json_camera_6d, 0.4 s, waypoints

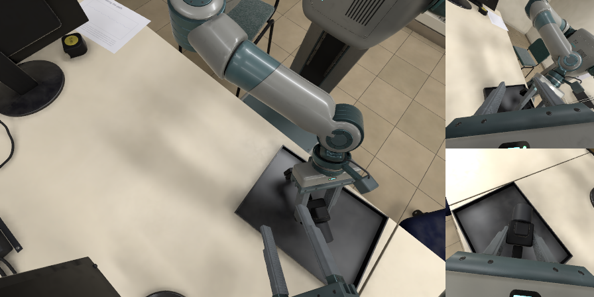R 228 165 540, 6 78 62, -98 16 -11, 60. L 119 145 409, -10 -68 72, 64 -60 -48, 80. Camera 633, 4 -35 -94
{"right": {"position": [0.228, 0.165, 0.540], "rotation": [0.184, 0.601, -0.777, -0.981, 0.164, -0.105], "gripper": 0.060}, "left": {"position": [0.119, 0.145, 0.409], "rotation": [-0.760, -0.417, -0.499, 0.642, -0.599, -0.479], "gripper": 0.080}}

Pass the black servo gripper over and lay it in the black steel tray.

{"right": {"position": [0.227, 0.167, 0.547], "rotation": [0.184, 0.596, -0.782, -0.981, 0.164, -0.106], "gripper": 0.050}, "left": {"position": [0.120, 0.144, 0.409], "rotation": [-0.760, -0.417, -0.499, 0.642, -0.599, -0.478], "gripper": 0.080}}
